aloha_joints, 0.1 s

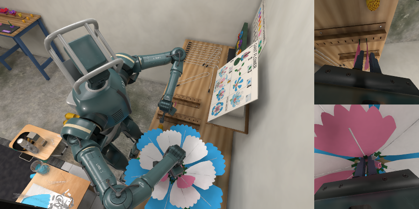R joints 105 38 -119 107 -81 74 -158, 417 -181 954, -10 -9 -99, -67 74 0, 9. L joints 92 34 -118 125 -102 97 -17, 314 214 916, -2 49 -87, -93 30 19, 17. Torso joints 442. Base. Camera 453 -434 1877, -19 56 -81, 96 28 -3
[1.607, 0.587, -2.063, 2.185, -1.778, 1.686, -0.295, 0.16, 1.828, 0.658, -2.085, 1.861, -1.417, 1.300, -2.761, 0.08, 0.442, 0.000, 0.000, 0.000]

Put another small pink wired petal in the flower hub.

[1.607, 0.587, -2.062, 2.185, -1.778, 1.686, -0.294, 0.16, 1.817, 0.647, -2.085, 1.849, -1.421, 1.294, -2.761, 0.00, 0.442, 0.000, 0.000, 0.000]
